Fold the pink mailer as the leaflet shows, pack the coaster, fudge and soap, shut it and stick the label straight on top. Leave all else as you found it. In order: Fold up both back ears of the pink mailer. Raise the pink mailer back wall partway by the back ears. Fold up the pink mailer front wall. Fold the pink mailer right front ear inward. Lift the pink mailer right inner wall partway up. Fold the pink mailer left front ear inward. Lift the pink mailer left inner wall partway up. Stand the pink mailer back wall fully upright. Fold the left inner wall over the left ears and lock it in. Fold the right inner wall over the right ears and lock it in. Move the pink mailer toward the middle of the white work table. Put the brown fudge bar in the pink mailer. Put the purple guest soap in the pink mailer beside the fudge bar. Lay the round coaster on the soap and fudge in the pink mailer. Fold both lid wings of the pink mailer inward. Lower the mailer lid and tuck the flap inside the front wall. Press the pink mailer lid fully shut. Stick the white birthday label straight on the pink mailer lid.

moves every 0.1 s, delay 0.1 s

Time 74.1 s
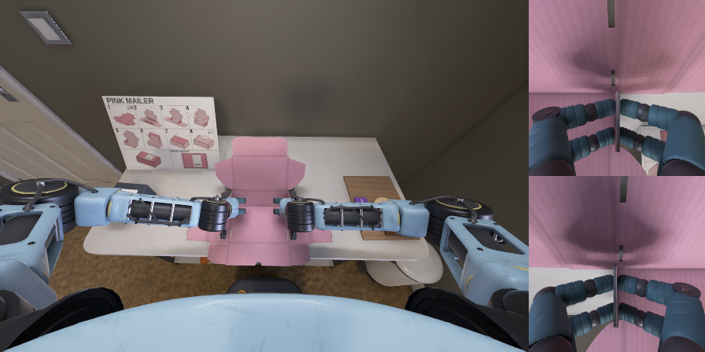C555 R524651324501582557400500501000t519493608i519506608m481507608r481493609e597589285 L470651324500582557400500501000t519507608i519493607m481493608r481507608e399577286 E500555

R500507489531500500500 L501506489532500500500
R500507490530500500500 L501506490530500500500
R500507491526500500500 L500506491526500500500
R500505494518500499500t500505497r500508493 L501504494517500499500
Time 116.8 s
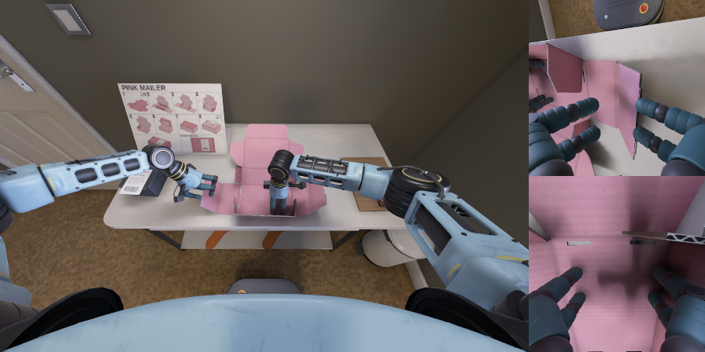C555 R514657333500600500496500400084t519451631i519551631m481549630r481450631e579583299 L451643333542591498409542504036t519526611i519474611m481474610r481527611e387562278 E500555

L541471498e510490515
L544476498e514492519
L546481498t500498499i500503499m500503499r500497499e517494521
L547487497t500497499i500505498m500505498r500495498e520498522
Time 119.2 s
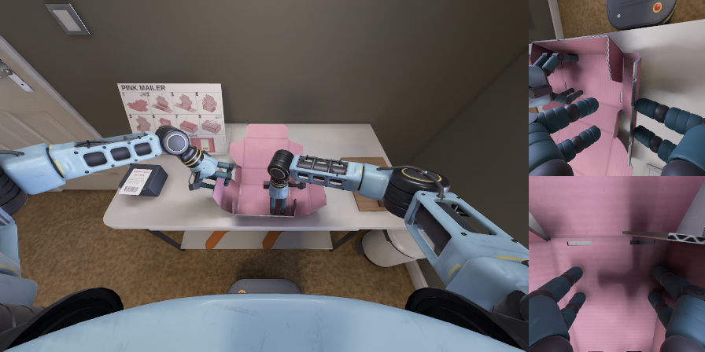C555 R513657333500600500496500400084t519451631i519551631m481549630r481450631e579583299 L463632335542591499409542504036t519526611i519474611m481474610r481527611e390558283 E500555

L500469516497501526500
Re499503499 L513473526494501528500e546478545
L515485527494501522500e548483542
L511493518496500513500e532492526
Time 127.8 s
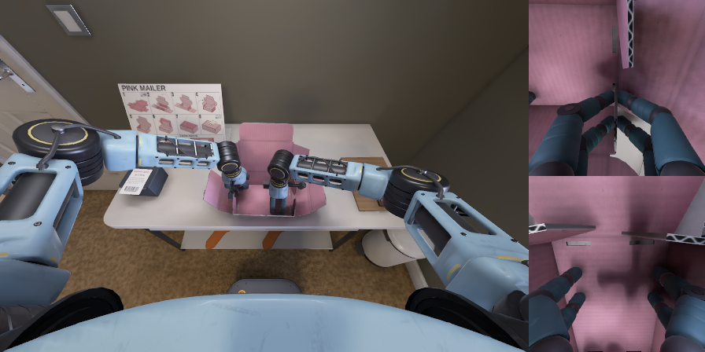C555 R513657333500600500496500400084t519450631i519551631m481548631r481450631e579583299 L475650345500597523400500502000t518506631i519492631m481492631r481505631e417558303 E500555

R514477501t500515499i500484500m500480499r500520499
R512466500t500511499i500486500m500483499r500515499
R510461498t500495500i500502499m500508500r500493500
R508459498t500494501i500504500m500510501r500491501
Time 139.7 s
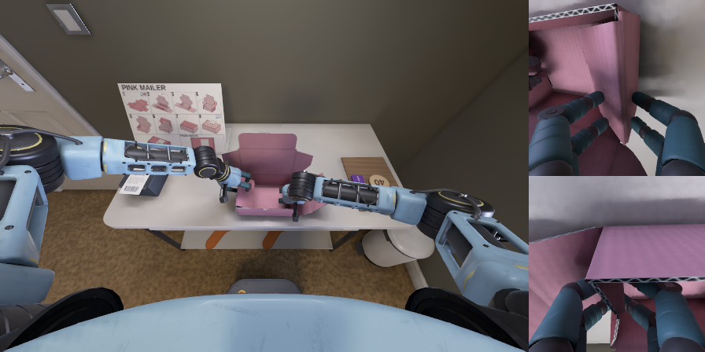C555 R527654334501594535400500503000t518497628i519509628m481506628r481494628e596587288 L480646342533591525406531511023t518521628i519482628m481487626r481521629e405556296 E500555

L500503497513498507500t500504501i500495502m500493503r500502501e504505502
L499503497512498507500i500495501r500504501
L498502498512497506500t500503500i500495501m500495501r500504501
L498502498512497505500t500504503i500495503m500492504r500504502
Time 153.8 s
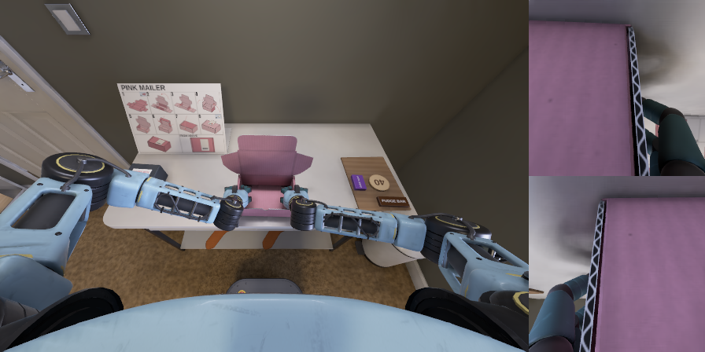C555 R528653338501571570400500502006t519485629i519507627m481507628r481485629e598596277 L477652339500570571400500500006t518513628i519491628m481490629r481512629e413573297 E500555

R502489496504500500500t500504499 L500488498503502500500
R502490497i500494497m500491496 L499490498
Ri500493497
R501498499t499500500i500498499m500495498r500506498
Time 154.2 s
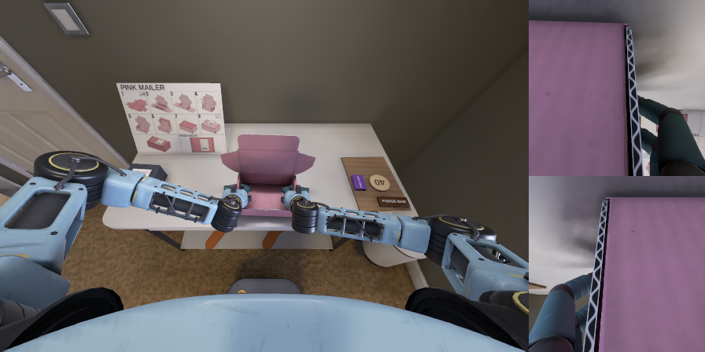C555 R528650337501569572400500502006t519486629i519508628m481507628r481486629e599596276 L477649338501568573400500501006t518513628i519491628m481490629r481511629e411571297 E500555

Rt500501500i500496498m500494497r500507498 Li500507497
R501500499501500500500t500502499i500494497m500492496r500509497
Rt500504498i500492496m500490495r500511496
Rr500510496
Rt500503499 B501499500
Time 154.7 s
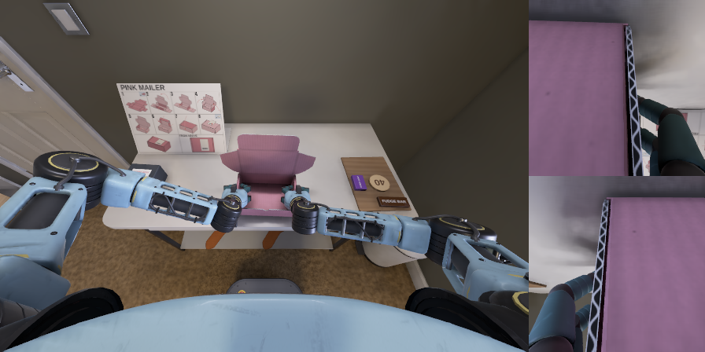C555 R528649337501568573400500502006t519486629i519508628m481507628r481486629e599596276 L477649338501568573400500502006t518513628i519490628m481490629r481511629e411571297 E500555

B508495500
B520486501
B532477501
B541471502
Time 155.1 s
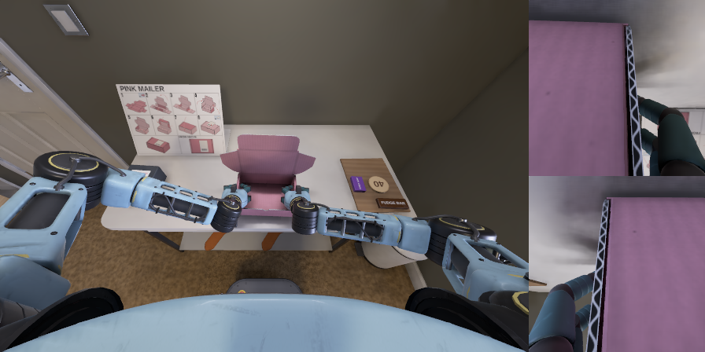C555 R529649338502568574400500502006t519486629i519508628m481507628r481486629e601596278 L477648339502568574400501502006t518513628i519490628m481490629r481511629e413572299 E500555

B543470502
B539473502
B530479501
B516489500
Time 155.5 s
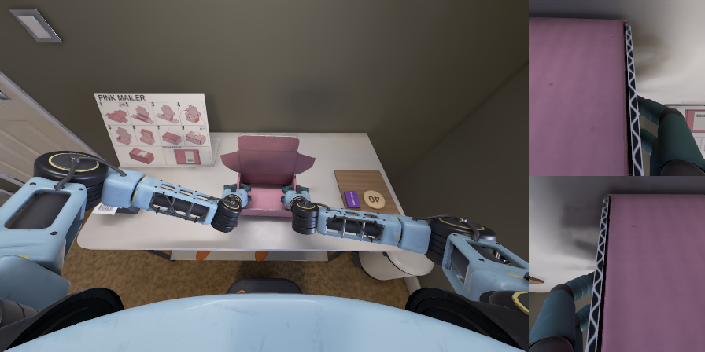C555 R528650336501568573400500502006t519486629i519508628m481507628r481486629e598595274 L476649337501568573400500502006t518512628i519491628m481490629r481511629e410571295 E500555

Lm500510495
hold
hold
Rr500510496 Lt500498500
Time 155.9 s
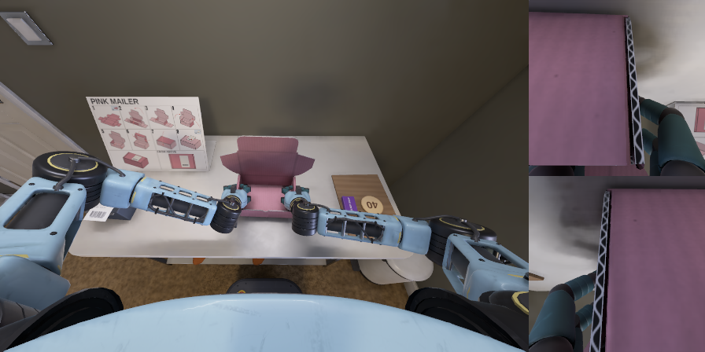C555 R528649336501568573400500502006t519486629i519508628m481507628r481486629e599596276 L477649337501568573400500501006t518512628i519491628m481490629r481511629e411571296 E500555

hold
hold
Lt500498499
hold
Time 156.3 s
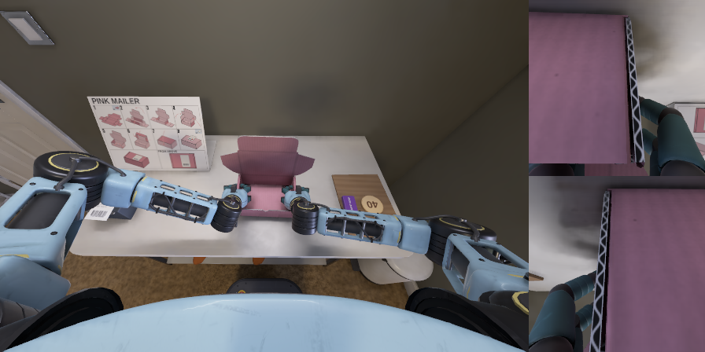C555 R528650336501568573400500502006t519486629i519508628m481507628r481486629e599596275 L477649338501568573400500501006t518512629i519490628m481490629r481511629e411571296 E500555

hold
hold
R500500500 L500500500
R499499504 L499499504
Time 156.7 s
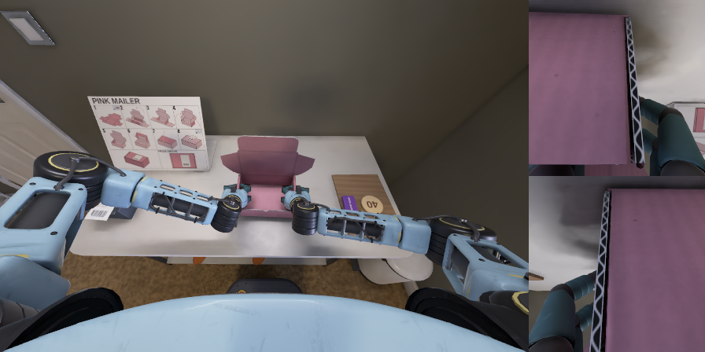C555 R528650337501568573400500502006t519486629i519508628m481507628r481486629e600596276 L477649338501568573400500502006t518512629i519490628m481490629r481511629e411571297 E500555

R498499510 L498499510
R497499521t500499501i500497499m500494498r500505499 L497499520
R496500529500499500500 L495500528500499500500
R495500534t500501500i500496498m500493496r500507497 L495500533i500508497
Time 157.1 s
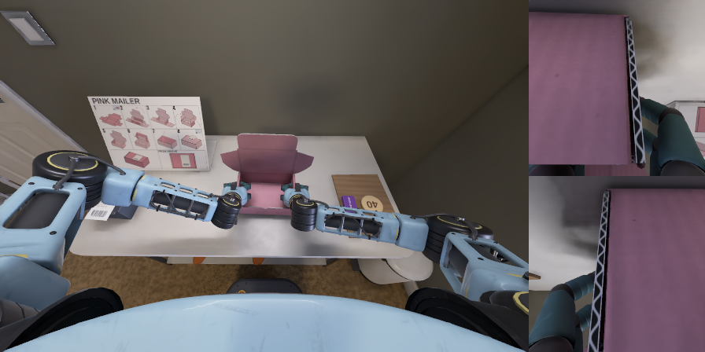C555 R528649340502568573400500502006t519486629i519508628m481507628r481486629e598596277 L476649341501568573400500501006t518513629i519491628m481490629r481512629e411571297 E500555

R495499534t500503499i500494497m500491496r500509496 L495499533
R496498528t500504498i500492496m500490494r500511495 L495499527e504494504
R497499521m500490495 L496499519
R499504511t500503499 L498504510
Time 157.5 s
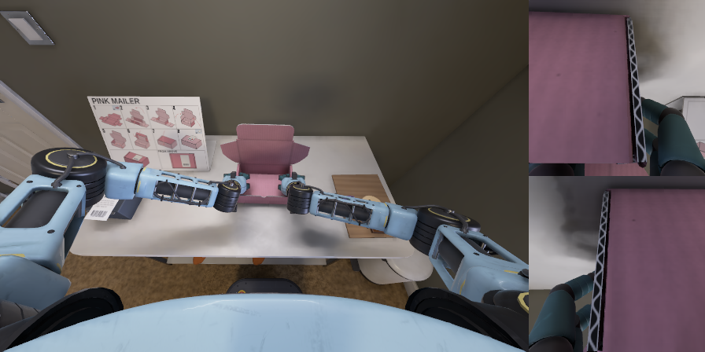C555 R526650351501568573400500501006t519486629i519508628m481507628r481486629e594595281 L475649352500568573400500500006t518513629i519491628m481490629r481512629e412570297 E500555

R500509504 L499509504
R500509500500499500500 L500509500i500507496
Ri500493497
hold
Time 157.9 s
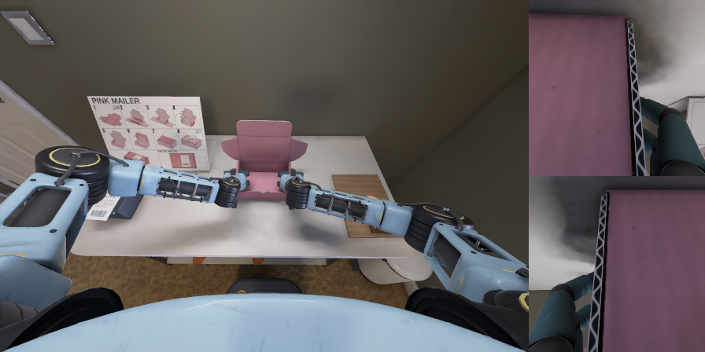C555 R526651355501568573400500501005t519486629i519507627m481507628r481486629e592595283 L474651356501568573400500500005t518513629i519491628m481491629r481512629e413570298 E500555

R500504499i500494498 Li500506497m500509496
R500503499500500500500 Lt500499500i500506498
Rt500502499i500496498m500493496r500508497 L499502498i500504499m500506498r500494498
R500502499t500501500i500498499m500498499r500503499 L499501498i500501499m500502499r500498499
R500500498t500499500i500501500m500501500r500499500 L499500498t500501500i500499500m500499500r500501500
R500499498t500497500i500503500m500503500r500497500 L499499498t500503500i500497500m500497500r500503500
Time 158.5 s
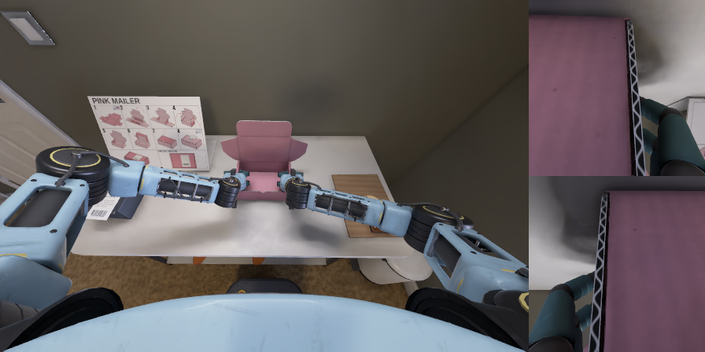C555 R526651355501568574400500501006t518486629i519508627m481507628r481485629e592596283 L474651356501568573400500501007t518513629i519490628m481490629r481512629e413570299 E500555

R500496498499500500500t500499500i500501500m500501500r500499500 L499496498t500501500i500500499m500500499r500501500
R500487499496500500500t500498500i500502500m500502500r500498500 L500487499496500500500t500502500i500499500m500498500r500502500
R501476499492500500500t500494501i500508501m500508501r500494501 L500476499492500500500t500506500i500494500m500492500r500506500
R501465498485500500500t500493501i500514502m500515502r500493501e503479515 L500466498484500500500t500508501i500487502m500486501r500509501
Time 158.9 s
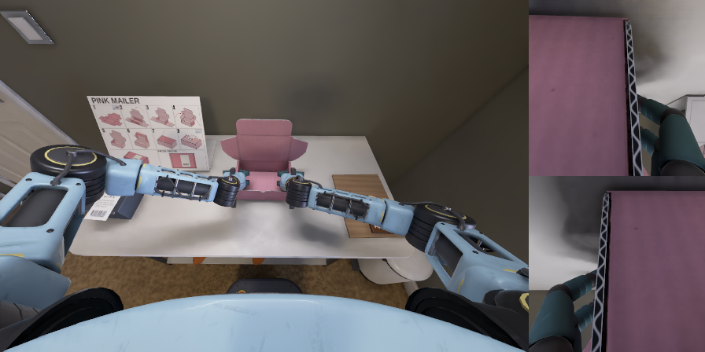C555 R526649354501570572400500501011t518483629i519511628m481510628r481483629e593595282 L474648355500570571400500501011t518515629i519488628m481488629r481514629e412569298 E500555

R500459496479500500500t500493501i500513503r500493501 L500461496479499500500t500507502i500488503m500489502r500509502
R499458495475500500500t500493501i500511502m500512501r500493501 L500459495475500500500t500508502i500489503m500490502r500509502
R499461493475500500500t500493501i500509502m500509501r500493501 L500461493475500500500i500493502r500507501
R499470485477499500500t500494501i500507501m500507501r500493501 L496469485479501498500
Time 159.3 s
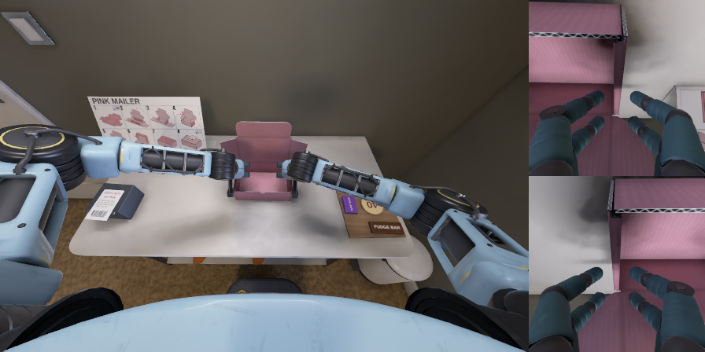C555 R526636353501585553400500501033t518475630i519524630m481524630r481475630e594588288 L474636354500585553400500500033t518525631i519476631m481475631r481524631e410558299 E500555

R500480476480499500500t500494501i500507501m500507501r500493501 L491478475484502495500
R501488469481500500500t500495500i500506500m500506500r500494500e499497503 L484483465486503493500e470488481
R501490466482500500500t500495500i500506500m500506500r500494500e501496502 L479484458486503491500t500501500i500499500m500499500e464490474
R501491466482500500500t500496500i500505500m500505500 L474484456484503490500
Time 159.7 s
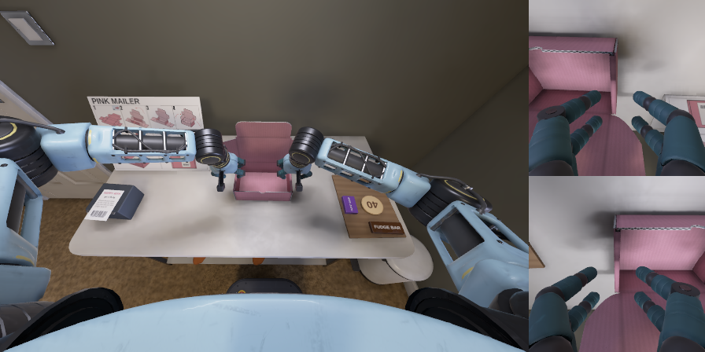C555 R526629345500595531400500500048t518468631i519532631m481532631r481468631e593584291 L470628344506594535400506502038t518527631i519473631m481473631r481528631e403551295 E500555

R503492467482500500500t500495500i500506500m500505500r500495500 L470484457483503490500
R505494469482500500500t500496500m500505500r500496500 L464485464484502496500
R509495471483502500500t500496500i500504500r500496500 L460487472487500502500
R518497473487509500500t500498500 L461489482490499506500
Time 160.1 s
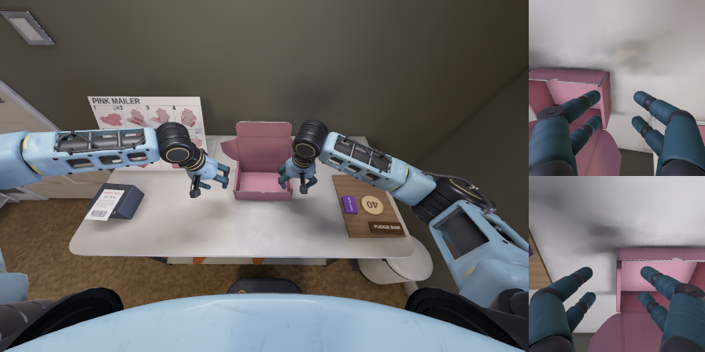C555 R527627333500599511400500500059t518463631i519537631m481537631r481463631e594583291 L460623331516597517401516503039t518528631i519472631m481472631r481528631e390549283 E500555

R529499474491517500500 L467492489493499506500
R543502476495526500500 L479495495495500505500
R555504478498532501500
R563506481499535500500
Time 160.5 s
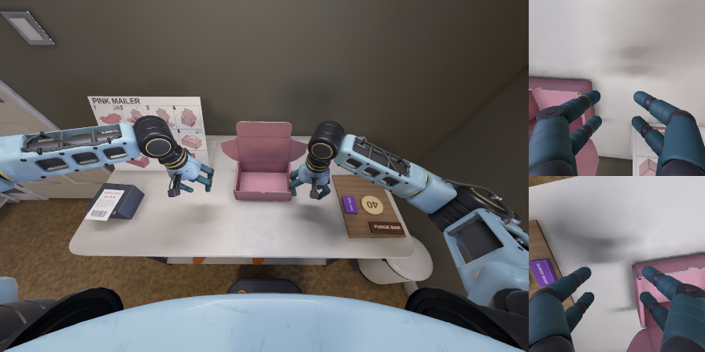C555 R538627325501600501402501521061t518461631i519539631m481539631r481462631e601583286 L449621327510599509401510501039t518528631i519472631m481472631r481528631e385548276 E500555

R566507482499536500500 L500500499
R566507482499537499500
R565507482499537499500
R565507482500536499500
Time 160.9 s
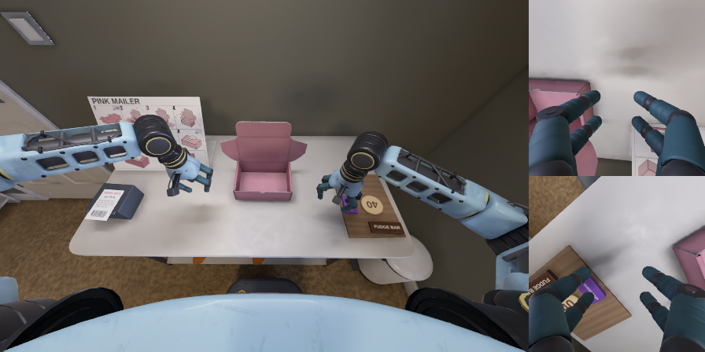C555 R560629319500600500421500561061t518461631i519539631m481539631r481461631e616578270 L449621327509599509400509501039t518528631i519472631m481472631r481528631e385548276 E500555

R564507482500536500500
R565506482500536500500
R565506482500536500500
R565506482500536499500
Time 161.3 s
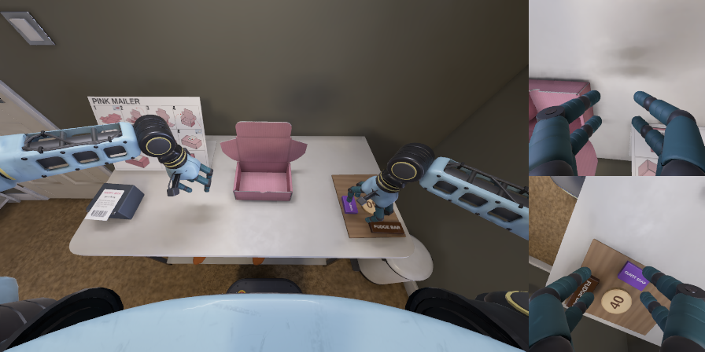C555 R583632313500600500454500589062t518461631i519539631m481539631r481461631e626565254 L449621327509599509400509501039t518528631i519472631m481472631r481528631e385548276 E500555

R563506483500536499500
R556505485500532499500
R546503487500526500500
R528502491500516500500
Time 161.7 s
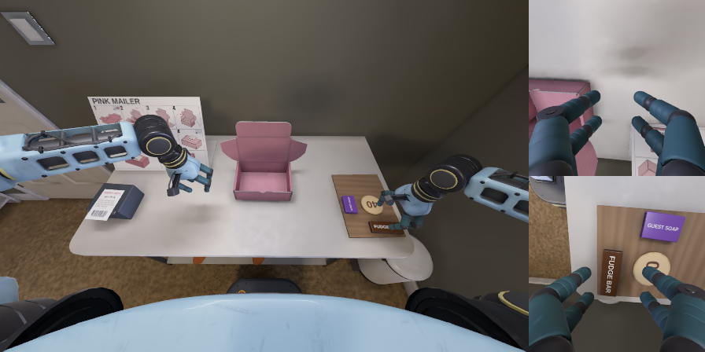C555 R604634308500600500494500600062t518461631i519539631m481539631r481461631e629549243 L449621327509599509400509501039t518528631i519472631m481472631r481528631e385548276 E500555

R513500495
R503500498
hold
hold
hold
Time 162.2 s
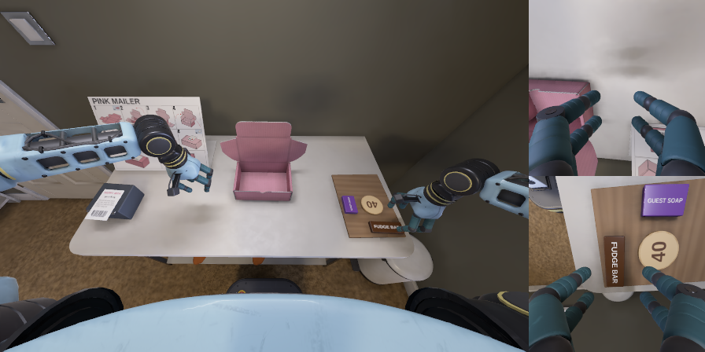C555 R610634307500600500504500600062t518461631i519539631m481539631r481461631e629545241 L449621327509599509400509501039t518528631i519472631m481472631r481528631e385548276 E500555

hold
L499499498
L498499498
R500499498
hold
L499500499
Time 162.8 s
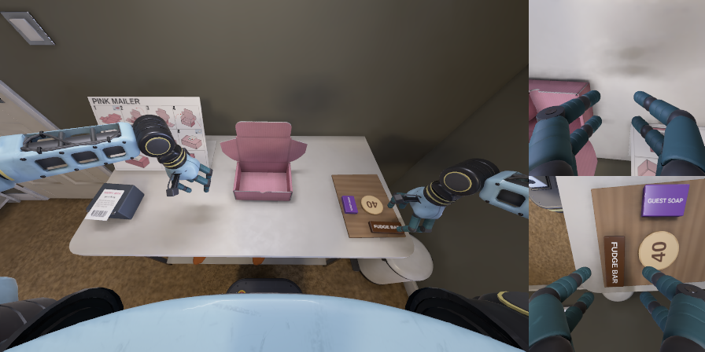C555 R610634306500600500504500600062t518461631i519539631m481539631r481461631e629545241 L448621327509599509400509501039t518528631i519472631m481472631r481528631e385548276 E500555

hold
hold
R499515498
R498530497500499500500t500501500i500498500m500498500r500502500
R498540496i500499500m500499500r500501500
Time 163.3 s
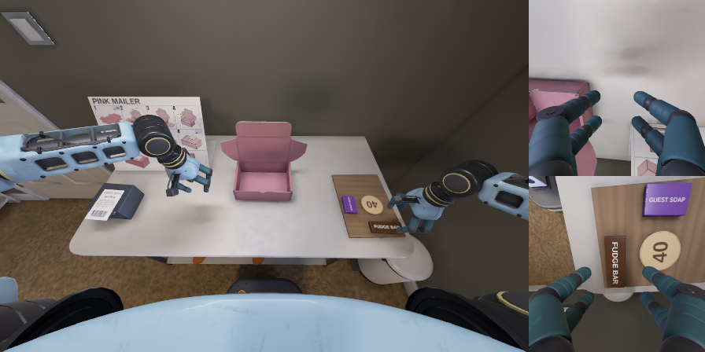C555 R610637306500600500504500600061t518461631i519539631m481539631r481461631e629545241 L448621327509599509400509501039t518528631i519472631m481472631r481528631e385548276 E500555

R499540497
R499537497t500504500i500493500m500493500r500506500
R499532498t500504500i500496500m500496500r500504500
R499521498i500495500m500495500r500505500
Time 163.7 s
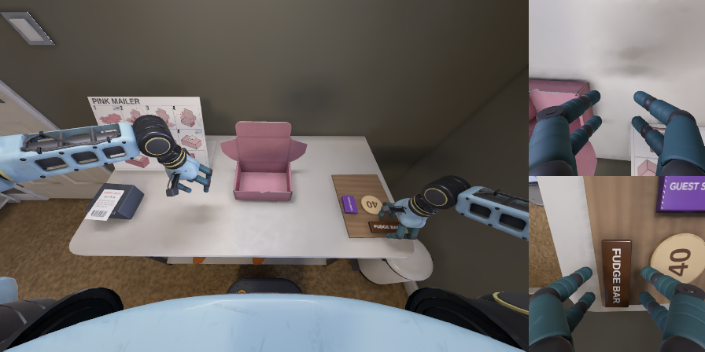C555 R609651305500600499503501600056t518463631i519536631m481536631r481464631e629553244 L448621327509599509400509501039t518528631i519472631m481472631r481528631e385548276 E500555

Rt500504500i500497500m500497500r500503500
R500502499i500495499m500495499r500505499
Ri500498500m500499500r500502500
Rt500504499i500494499m500495499r500506499
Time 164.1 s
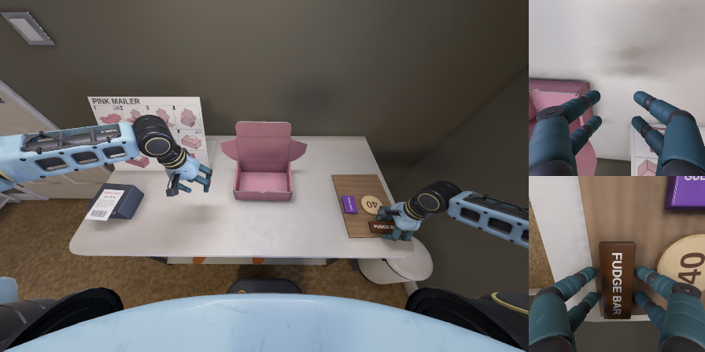C555 R609655305500600499503501600047t518468631i519531631m481531631r481469631e629556246 L448621327509599509400509501039t518528631i519472631m481472631r481528631e385548276 E500555

Rt500501500i500500501m500500501r500500501
Rt500504499i500495499m500494499r500505499
Rt500504500i500498500m500497500r500502500
Rt500503499i500495499m500496499r500505499
Rt500505499i500491498m500492498r500509498
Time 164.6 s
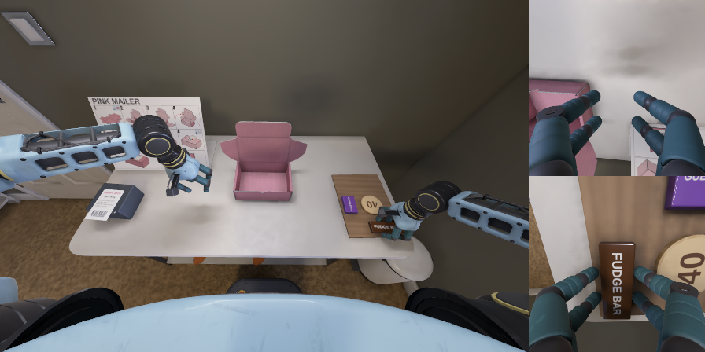C555 R609655305500600500503500600040t518472631i519528631m481527630r481472631e629556246 L448621327509599509400509501039t518528631i519472631m481472631r481528631e385548276 E500555

Rt500505499i500490498m500491498r500510498
Rt500506499m500491498r500510498
hold
R499497499
R499488499
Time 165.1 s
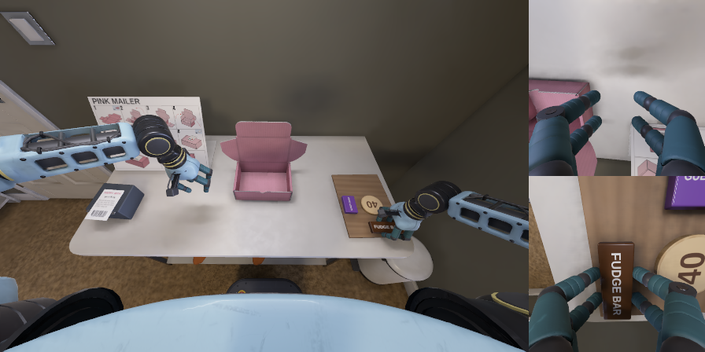C555 R609655305500600499503500600036t518474630i519526630m481526630r481474630e629556246 L448621327509599509400509501039t518528631i519472631m481472631r481528631e385548276 E500555

R500475499
R500459500
R497448501500499500500
R485446505500496500500
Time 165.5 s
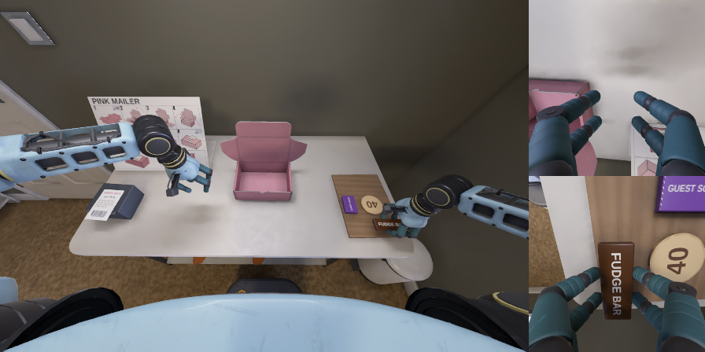C555 R609646305500600500503500600036t518474630i519526630m481526630r481474630e629551244 L448621327509599509400509501039t518528631i519472631m481472631r481528631e385548276 E500555

R470452511500491500500
R452467518500482500500
R439481524500475500500
R431493527500471501500e491560542
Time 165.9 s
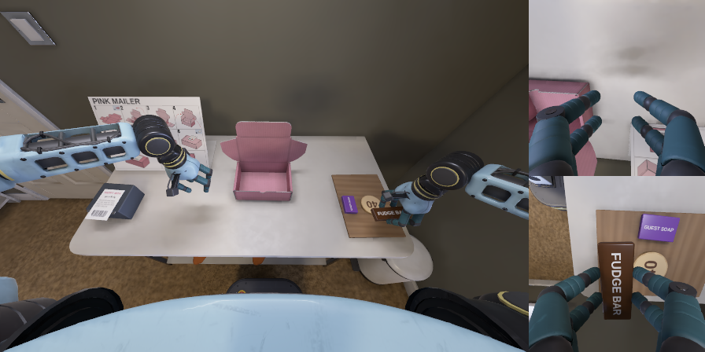C555 R598631310501600500489500599036t518474630i519526630m481526630r481474630e629548244 L448621327509599509400509501039t518528631i519472631m481472631r481528631e385548276 E500555

R428498528500470501500e483563549
R426500528500470500500e473559556
R426500528500471500500e465552558
R426500528501471500500
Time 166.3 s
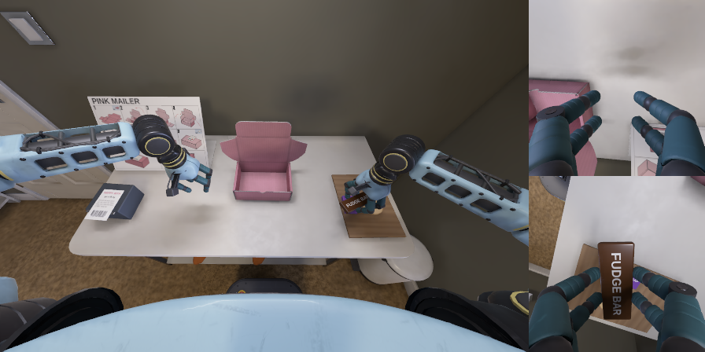C555 R573630319500600499455501589036t518474630i519526630m481526630r481474630e624569259 L448620327509599509400509501039t518528631i519472631m481472631r481528631e385548276 E500555

R426500528501471500500
R426500528501471501500
R426500527501471501500
R427500527501471501500
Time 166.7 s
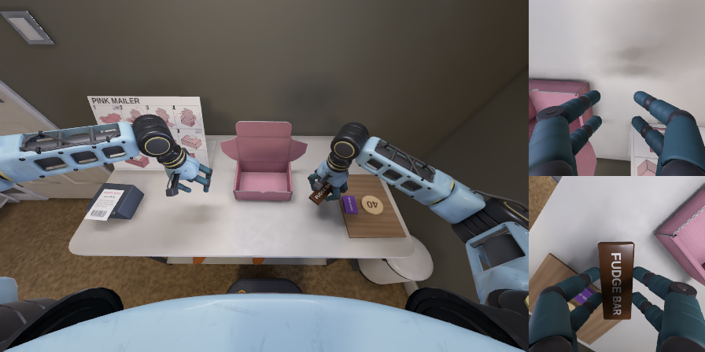C555 R548630329501600499427501568036t518474630i519526630m481526630r481474630e608582279 L448620327509599509400509501039t518528631i519472631m481472631r481528631e385548276 E500555

R427500527501471500500
R427500527501471501500
R427501528501471501500
R428501528501472501500
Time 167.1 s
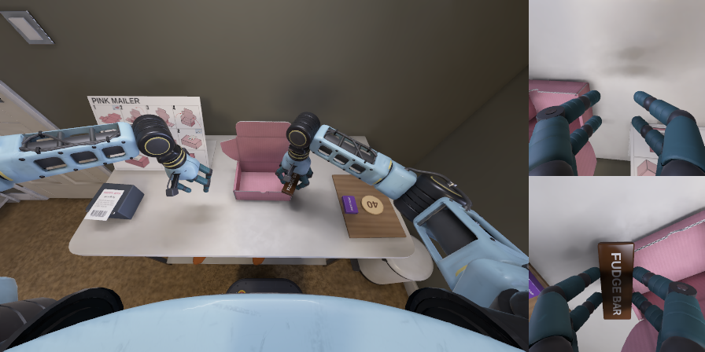C555 R522630339501600499408501539036t518474630i519526630m481526630r481474630e587585294 L448620327509599509400509501039t518528631i519472631m481472631r481528631e385548275 E500555

R431501527501473501500
R440500522501476501500
R454500517501481501500
R473500510501489501500
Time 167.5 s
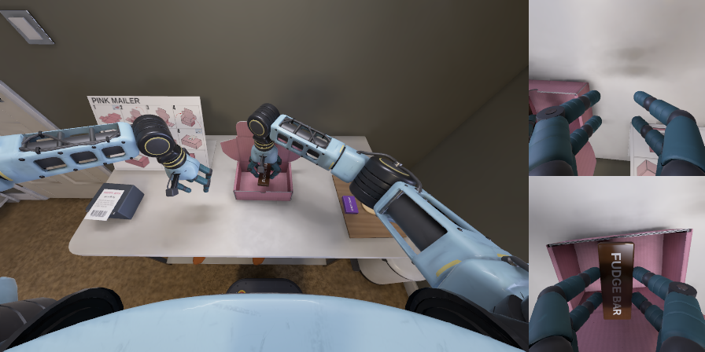C555 R499631348502600499400502508036t518474630i519526630m481526630r481474630e563580302 L448620327509599509400509501039t518528631i519472631m481472631r481528631e385548275 E500555

R489500504501495502500
hold
hold
hold
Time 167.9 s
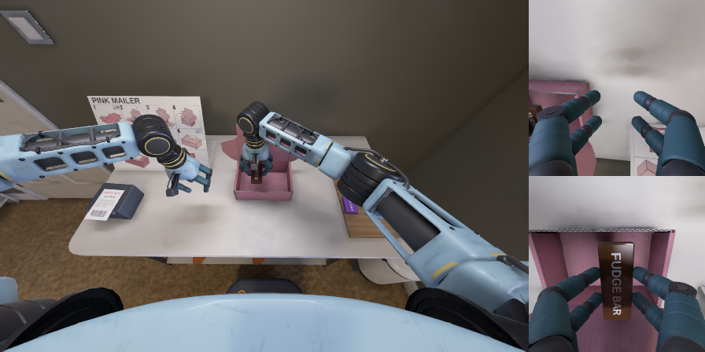C555 R494631350500600500400500501036t518474630i519526630m481526630r481474630e555578303 L449620327509599509400509501039t518528631i519472631m481472631r481528631e385548275 E500555

hold
hold
R502500500
hold
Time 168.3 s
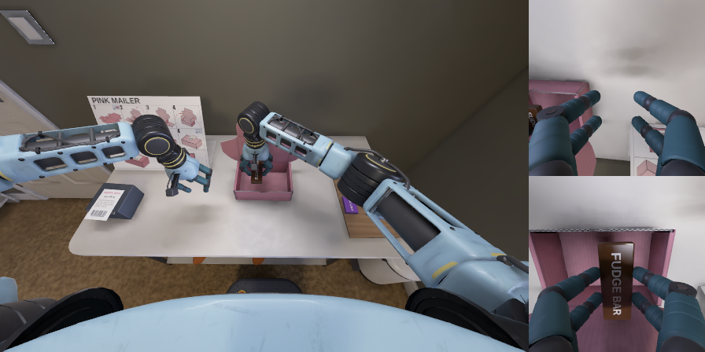C555 R494631350500600500400500501036t518474630i519526630m481526630r481474630e555578303 L448620327509599509400509501039t518528631i519472631m481472631r481528631e385548275 E500555

hold
R502499499
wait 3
R501512500
R501526501
